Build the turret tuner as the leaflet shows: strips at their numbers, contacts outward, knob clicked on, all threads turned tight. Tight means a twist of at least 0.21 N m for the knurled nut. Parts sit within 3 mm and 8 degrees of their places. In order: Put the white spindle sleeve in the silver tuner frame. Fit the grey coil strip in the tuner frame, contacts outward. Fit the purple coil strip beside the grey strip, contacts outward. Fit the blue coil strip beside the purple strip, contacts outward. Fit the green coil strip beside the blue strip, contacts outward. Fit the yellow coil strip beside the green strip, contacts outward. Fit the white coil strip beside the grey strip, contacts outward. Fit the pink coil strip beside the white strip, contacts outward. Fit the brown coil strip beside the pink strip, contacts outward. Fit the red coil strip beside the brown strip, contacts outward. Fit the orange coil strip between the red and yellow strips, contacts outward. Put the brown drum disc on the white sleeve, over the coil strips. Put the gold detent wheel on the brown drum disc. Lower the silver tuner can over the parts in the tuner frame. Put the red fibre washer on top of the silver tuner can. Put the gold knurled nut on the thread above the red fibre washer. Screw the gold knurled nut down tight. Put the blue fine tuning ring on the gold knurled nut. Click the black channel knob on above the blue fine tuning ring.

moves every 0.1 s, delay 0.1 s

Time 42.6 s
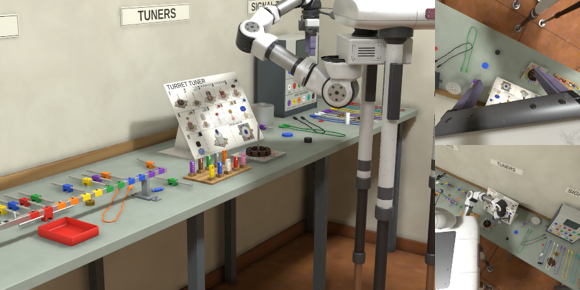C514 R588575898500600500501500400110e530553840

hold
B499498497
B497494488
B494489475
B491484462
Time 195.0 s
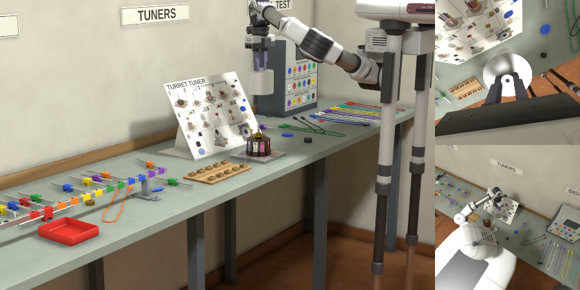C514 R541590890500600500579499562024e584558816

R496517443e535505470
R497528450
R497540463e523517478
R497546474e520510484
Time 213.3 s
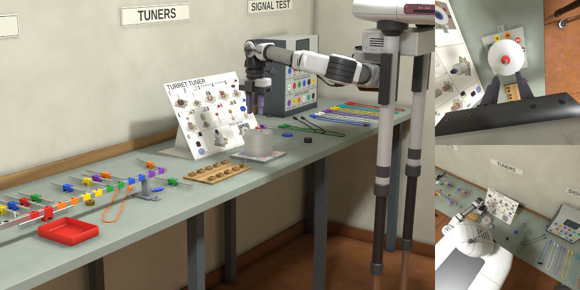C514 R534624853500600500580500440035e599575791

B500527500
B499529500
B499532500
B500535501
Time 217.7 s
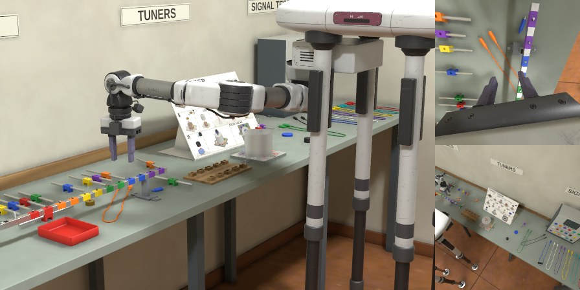C514 R428636739501600501595499469048e512581703

R449524475499486501500
R460531481500489501500
R474538487499493501500
R486535493
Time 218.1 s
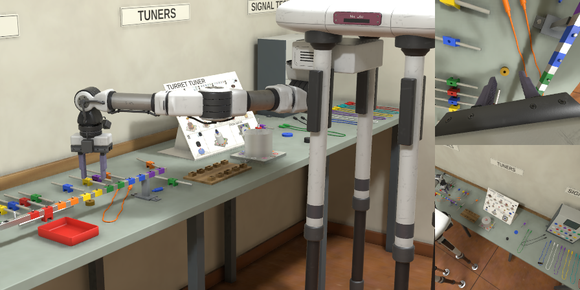C514 R409648730501600501599499486048e499587716

R495527497
R499514500500500501500
R500505500
hold
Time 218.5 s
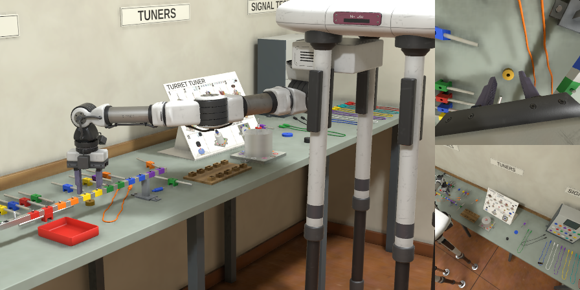C514 R407657729500600500599500487048e496593719

hold
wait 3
R500508499500501500490
R501516497500503500500
R501518497
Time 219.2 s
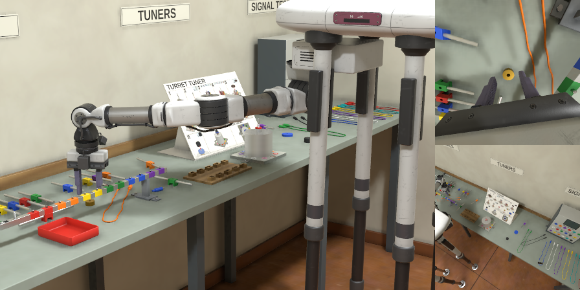C514 R407658729500600500599500487048e496594719

R500514499
R500508500
hold
R500500500
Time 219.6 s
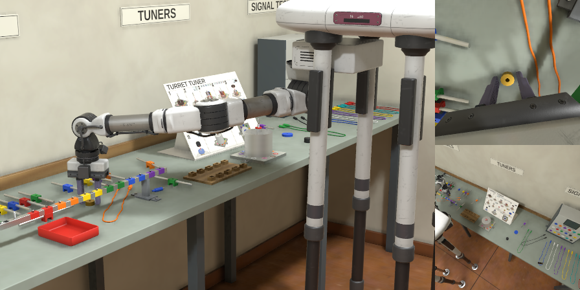C514 R407664728500600500599500485038e496597719

R500500501500500500483
hold
R500500500
hold
hold
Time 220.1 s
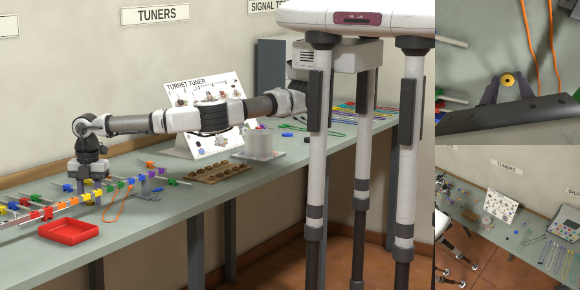C514 R407664728500600500599500485034e496597719

hold
hold
R500499500500500500493
R500499500500500500504
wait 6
R501485501
R504469504500498500500
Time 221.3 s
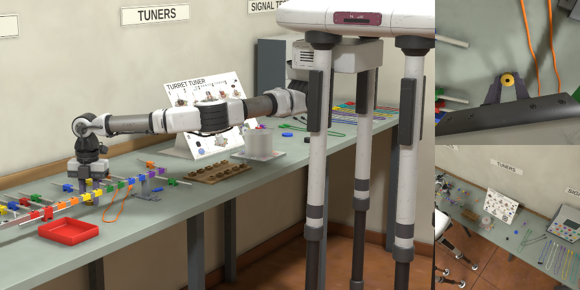C514 R407664728500600500599500485026e496597719

R515458515500494500500
R527459527500489500500
R537469537500485500500
R544481544501483499500
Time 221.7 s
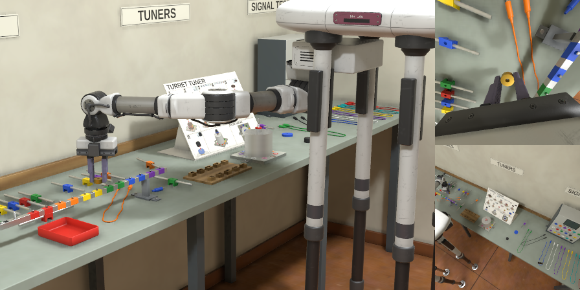C514 R415648736499600499600501496026e501588713

R546488547501482499500
R546488547501481499500e515492487
R546487547501481499500e511493491
R547487547500481499500
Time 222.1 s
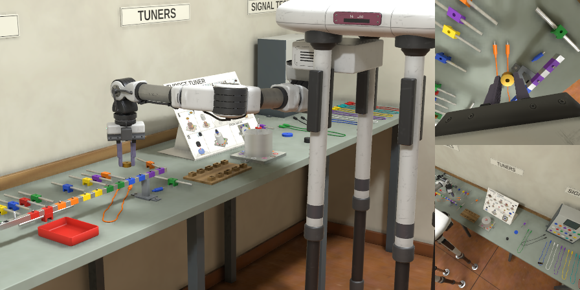C514 R434642755499600500597501522026e509583706

R547487547500481499500
R546488547501481499500
R546488547501481499500
R546488547500482499500
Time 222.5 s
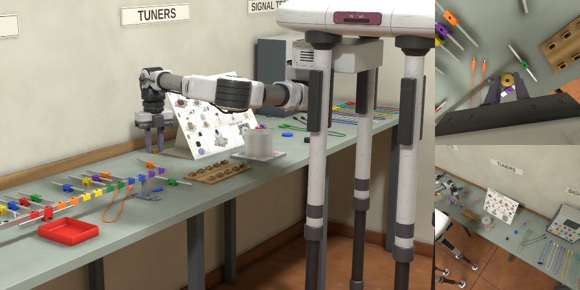C514 R454636774499600500588501548026e511578705

R546488547500482499500
R545487548501481500500
R546487548501481500500
R546487547500481499500
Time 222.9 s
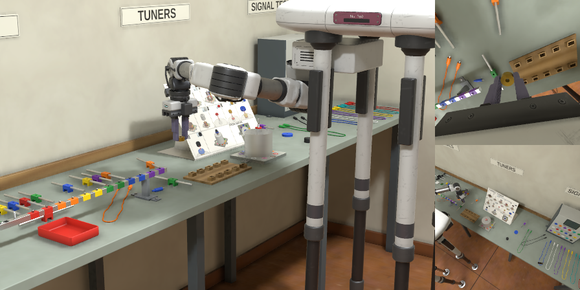C514 R473631794499600500572501570026e508571709

R546487547500481499500e482481528
R546487547501482500500e480485533
R546488547501482500500e475496537
R545488547501481499500e474497543
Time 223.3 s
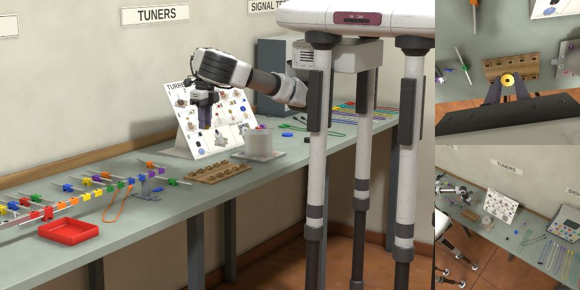C514 R493625813499600500551501586026e501563721

R545488547500481499500e473499550
R546487546500481500500e477494555
R546487546500482500500e479497560
R545487546500481500500e481501564
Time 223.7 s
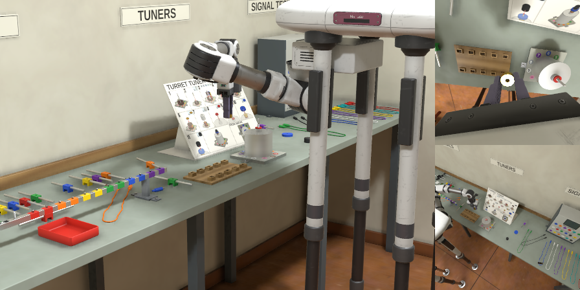C514 R512620832499600499526501597026e490561742

R545487547501481499500e488499567
R544490545501482500500e494498567
R540502540500484500500e497504562
R533517533500486500500e500506551
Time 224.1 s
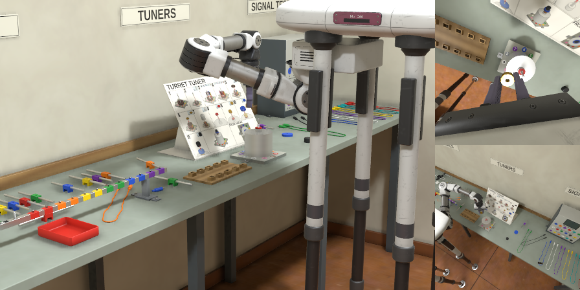C514 R531616851499600500500500600026e486560770

R519525520501491499500
R507524508
R501515501
R500506500500500500500
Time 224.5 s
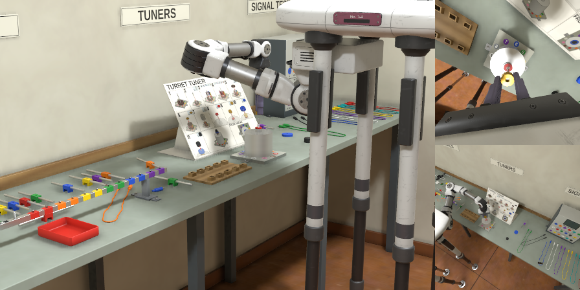C514 R538625858500600500489500599026e486563785

hold
hold
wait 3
R498501500
R497504501
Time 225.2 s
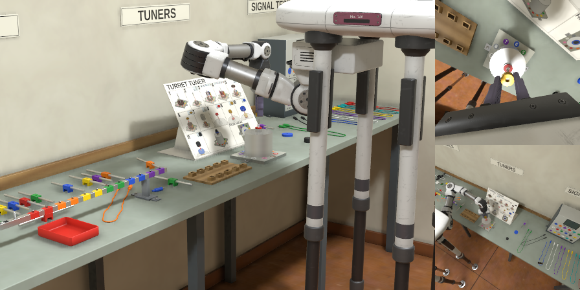C514 R538626858500600500489500599026e486564785

R498506501
R499508500
R500509499
R500509500
